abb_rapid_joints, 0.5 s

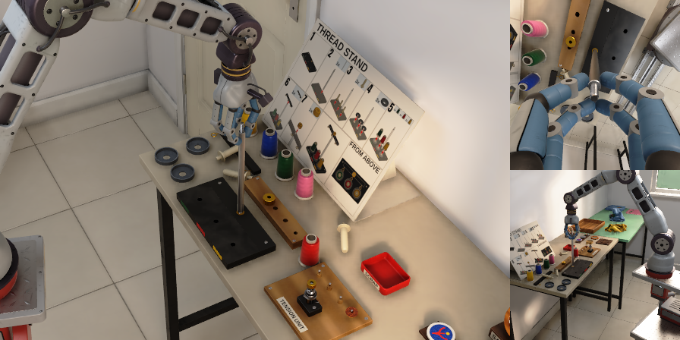R joints 71 28 94 0 58 159, 462 -545 242, 0 0 -100, -63 77 0, 11, tips 18 -14 146, 18 13 146, -18 7 144, -18 -7 144. Torso joints 421. Camera -892 -281 1363, 73 -17 -66, -20 -98 3
MoveAbsJ [71.3,27.9,93.8,-0.1,58.2,159.5], vmax, fine, tool0;
g_MoveTo 11.4;
Set_thumb [18.2,-14.0,146.0];
Set_index [18.4,13.4,146.4];
Set_middle [-18.4,7.0,144.1];
Set_ring [-18.4,-7.0,144.1];
Set_torso [420.5];

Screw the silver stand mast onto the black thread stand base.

MoveAbsJ [72.9,26.5,96.1,0.1,57.3,95.3], vmax, fine, tool0;
g_MoveTo 25.2;
Set_thumb [18.2,-21.1,146.2];
Set_index [18.4,19.4,146.0];
Set_middle [-18.4,18.0,145.9];
Set_ring [-18.4,-17.9,145.9];
